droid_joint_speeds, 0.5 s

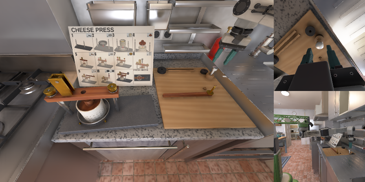R joints 63 95 -86 71 93 -95 50, 868 -368 129, 0 0 -100, -66 -75 0, 42. Torso joints 358. Base. Head -14 48. Camera 519 176 410, 65 -16 -74, -24 -97 0

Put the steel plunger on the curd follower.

[0.02, -0.04, -0.01, 0.04, -0.04, 0.04, 0.02, 0.55, 0.000, 0.000, 0.000, 0.000, 0.00, 0.00]
